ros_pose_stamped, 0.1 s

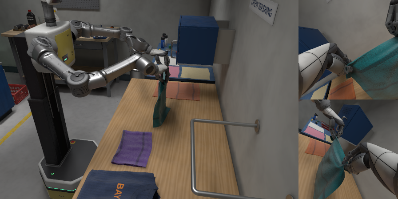R 782 -119 1134, 20 31 -93, 50 78 37, 0, tips 18 48 133, 32 58 135, 6 63 137, -11 52 132. L 782 89 1135, 42 -7 -91, -91 2 -42, 0, tips 17 -41 135, 26 -54 136, 4 -53 135, -12 -51 132. Base. Camera 877 -1391 1749, -12 85 -51, 99 14 1
right_pose: {position: {x: 0.7824, y: -0.1193, z: 1.1339}, orientation: {x: 0.277, y: 0.943, z: 0.179, w: 0.053}}
right_gripper: {position: 0.0000}
right_thumb: {thumb_x: 0.0182, thumb_y: 0.0480, thumb_z: 0.1331}
right_index: {index_x: 0.0319, index_y: 0.0577, index_z: 0.1353}
right_middle: {middle_x: 0.0063, middle_y: 0.0627, middle_z: 0.1375}
right_ring: {ring_x: -0.0114, ring_y: 0.0517, ring_z: 0.1315}
left_pose: {position: {x: 0.7815, y: 0.0885, z: 1.1350}, orientation: {x: -0.677, y: 0.704, z: -0.172, w: 0.131}}
left_gripper: {position: 0.0000}
left_thumb: {thumb_x: 0.0170, thumb_y: -0.0413, thumb_z: 0.1346}
left_index: {index_x: 0.0257, index_y: -0.0542, index_z: 0.1358}
left_middle: {middle_x: 0.0042, middle_y: -0.0529, middle_z: 0.1350}
left_ring: {ring_x: -0.0115, ring_y: -0.0513, ring_z: 0.1315}
base: {forward: 0.0000, left: 0.0000, turn_left: 0.000}

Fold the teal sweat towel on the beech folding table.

right_pose: {position: {x: 0.7623, y: -0.1202, z: 1.1207}, orientation: {x: 0.277, y: 0.944, z: 0.173, w: 0.052}}
right_thumb: {thumb_x: 0.0212, thumb_y: 0.0768, thumb_z: 0.1178}
right_index: {index_x: 0.0217, index_y: 0.0405, index_z: 0.1272}
right_middle: {middle_x: 0.0060, middle_y: 0.0475, middle_z: 0.1303}
right_ring: {ring_x: -0.0114, ring_y: 0.0516, ring_z: 0.1315}
left_pose: {position: {x: 0.7621, y: 0.0892, z: 1.1210}, orientation: {x: -0.676, y: 0.703, z: -0.175, w: 0.135}}
left_thumb: {thumb_x: 0.0215, thumb_y: -0.0764, thumb_z: 0.1176}
left_index: {index_x: 0.0194, index_y: -0.0331, index_z: 0.1256}
left_middle: {middle_x: 0.0055, middle_y: -0.0430, middle_z: 0.1292}
left_ring: {ring_x: -0.0115, ring_y: -0.0516, ring_z: 0.1315}
base: {forward: 0.0000, left: 0.0000, turn_left: -0.001}
